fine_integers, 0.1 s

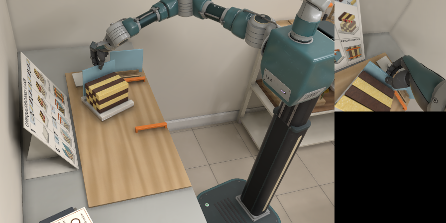R 547 -538 185, 2 3 -100, 27 -96 -2, 2, tips 15 39 125, 23 56 125, 7 55 125, -10 41 58, -21 41 53. Base. Camera 975 659 1128, -41 -61 -68, -87 48 10
54723,-53848,18466,-30881,-4301,-418,192,1530,3850,12476,2329,5602,12499,668,5482,12540,-1029,4143,5774,-2142,4108,5263,0,0,0

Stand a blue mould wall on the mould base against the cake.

54729,-53843,18526,-30879,-4288,-421,0,1604,4780,12199,2257,5206,12357,614,4952,12289,-1059,4176,5735,-2019,4022,5354,0,1,-3
